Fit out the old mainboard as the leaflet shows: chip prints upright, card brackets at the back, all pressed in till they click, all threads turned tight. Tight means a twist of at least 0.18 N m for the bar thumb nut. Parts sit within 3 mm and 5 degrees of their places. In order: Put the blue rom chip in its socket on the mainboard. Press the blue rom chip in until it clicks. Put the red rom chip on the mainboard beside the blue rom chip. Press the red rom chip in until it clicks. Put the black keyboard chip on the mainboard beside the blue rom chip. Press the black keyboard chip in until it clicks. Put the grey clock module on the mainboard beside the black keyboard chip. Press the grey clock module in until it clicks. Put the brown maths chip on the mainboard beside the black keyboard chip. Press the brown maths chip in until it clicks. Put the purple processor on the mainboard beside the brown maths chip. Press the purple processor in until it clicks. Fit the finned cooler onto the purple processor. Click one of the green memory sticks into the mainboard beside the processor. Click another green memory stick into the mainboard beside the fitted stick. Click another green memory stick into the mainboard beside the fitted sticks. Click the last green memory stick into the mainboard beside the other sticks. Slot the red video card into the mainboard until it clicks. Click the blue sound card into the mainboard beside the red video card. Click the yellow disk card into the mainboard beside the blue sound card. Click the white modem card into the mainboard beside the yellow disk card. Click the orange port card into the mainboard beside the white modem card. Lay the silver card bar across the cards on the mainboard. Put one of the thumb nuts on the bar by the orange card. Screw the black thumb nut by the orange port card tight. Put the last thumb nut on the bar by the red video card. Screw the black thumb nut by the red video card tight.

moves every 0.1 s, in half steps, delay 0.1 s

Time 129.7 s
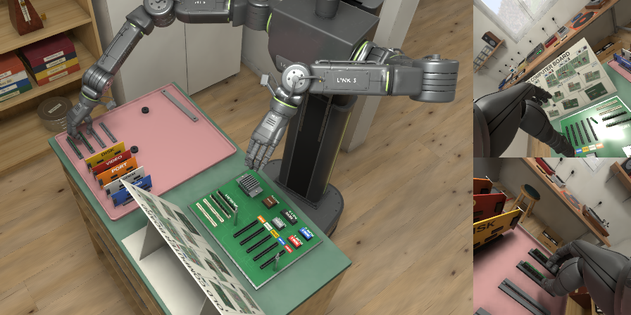C551 R389789503500600500421500438018t513524604i520555605m506555605r492534555l482532550e450715572 L524718433500600500561500579081t513510603i518411604m503410605r489410602l476412586e614667444

R503526500t500502500i500498500m500498500
R503522500t500504500i500496500m500496500
R503518500i500495500m500495500
R503510500t500504500i500495500m500495500
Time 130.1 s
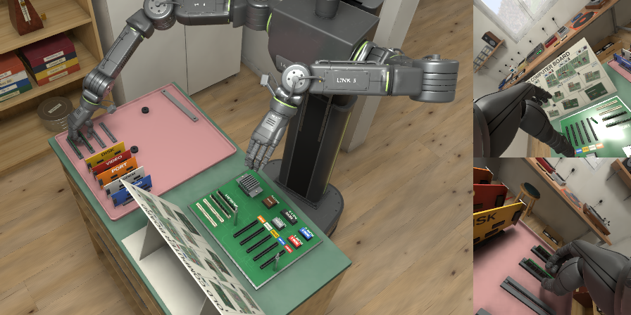C551 R389793503500600500421500439013t513527604i520552605m506552605r492534555l482532550e450717570 L524718433500600500561500579081t513510603i518411604m503410605r489410602l476412586e614667444

Rt500504500i500495500m500495500
Ri500495500m500495500
Rt500504500i500495500m500495500
Rt500502499i500499499m500499499
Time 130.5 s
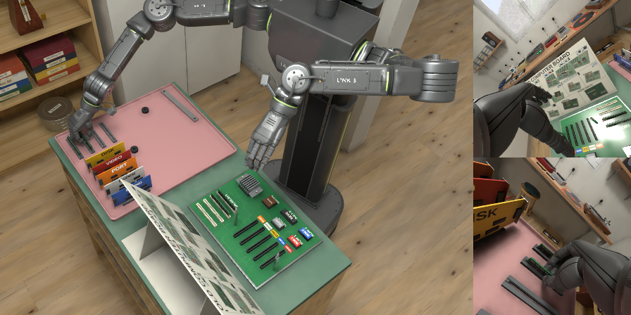C551 R389794503500600500421500439005t513529605i520547606m506547606r492534555l482532550e450717570 L524718433500600500561500579081t513510603i518411604m503410605r489410602l476412586e614667444

Rt501506498i499498499m499499499r500500498l500501499
Rl500500498
Rt500506498i499497499m500497499r500500497
R504496502i499496499m500496499l500500498
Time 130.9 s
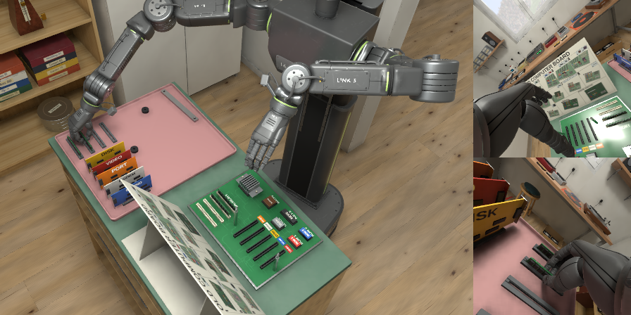C551 R389794503500600500421500439004t513530604i520547606m505547605r492534553l482533548e450717570 L524718433500600500561500579081t513510603i518411604m503410605r489410602l476412586e614667444

R504490502
R504480502r500501498
R504470502l500501499
R508460501
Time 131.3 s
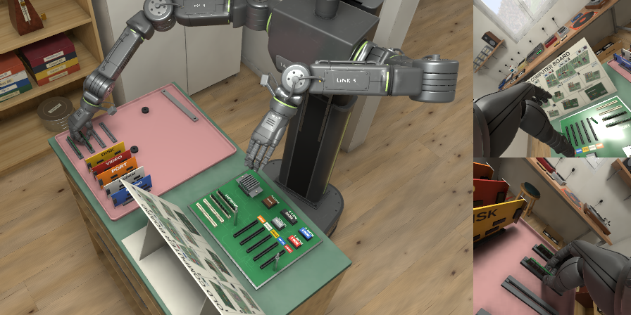C551 R389793503500600500421500439004t512530604i520546606m505546606r492534551l482533547e450716571 L524718433500600500561500579081t513510603i518411604m503410605r489410602l476412586e614667444

R526458509
R553462520
R588472537
R620482549502500499500
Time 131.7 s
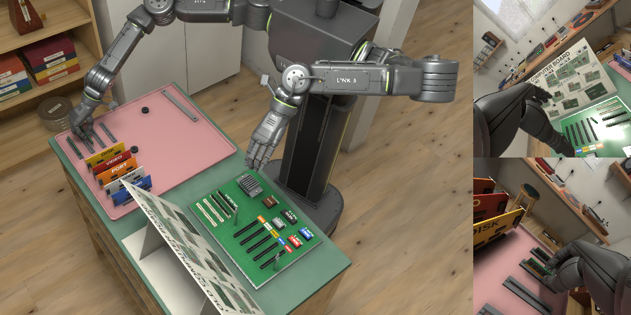C551 R393787504500600500421500439003t512530604i520546606m505546606r492535550l482534546e451713579 L524718433500600500561500579081t513510603i518411604m503410605r489410602l476412586e614667444

R644492546
R657496533
R660498503500498497500
R658498473502498496500
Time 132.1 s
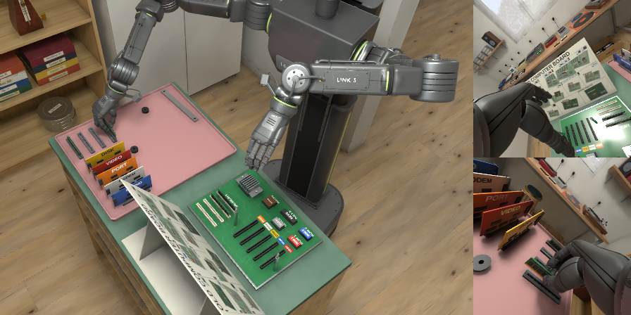C551 R414786511500600501421500439003t512530604i520546606m505546606r492535550l482534546e454713593 L524718433500600500561500579081t513510603i518411604m503410605r489410602l476412586e614667444

R651498442
R643500420503500495500e479498425
R632500402e479496394
R625500390502500496500e480494371
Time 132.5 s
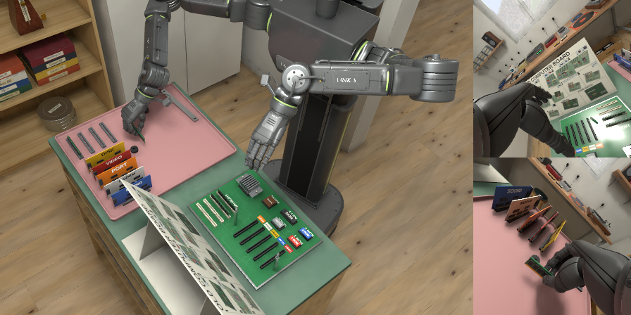C551 R436786503502600502421502439003t512530604i520546606m505546606r492535550l482534546e452713585 L524718433500600500561500579081t513510603i518411604m503410605r489410602l476412586e614667444

R618498383502500496500
R616498380500498494500
R613500377e509498343
R612498375502498496500e523496341
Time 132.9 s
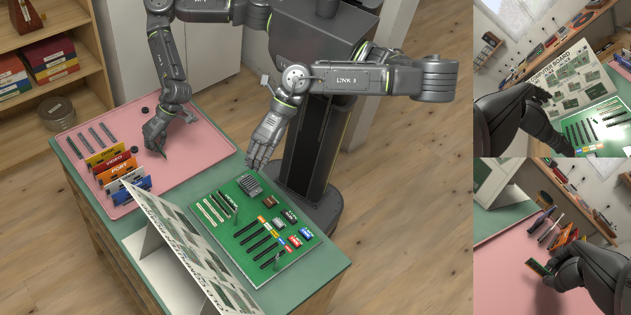C551 R455786485504600503421505439003t512530604i520546606m505546606r492535550l482534546e450713563 L524718433500600500561500579081t513510603i518411604m503410605r489410602l476412586e614667444

R610498377e534498342
R610498377500500497500e545506351
R610498377500500497500e558510354
R610498377e569506360
